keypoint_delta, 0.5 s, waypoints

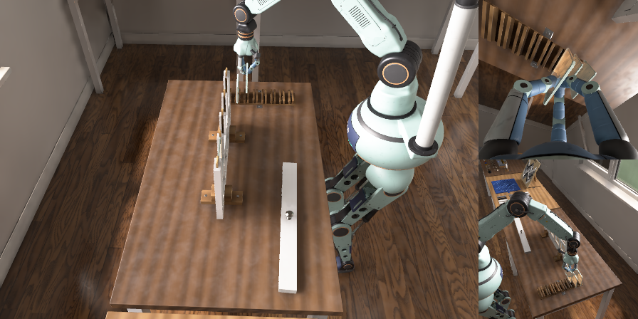R 27 946 1399, 2 100 -1, -100 2 4, 0, tips 0 -11 146, 6 5 145, -5 4 145. Base. Camera 1097, 0 72 69, 100 0 0

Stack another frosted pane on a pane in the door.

R469361361554490481514503481t500522486i476485480m523483480 B500500500
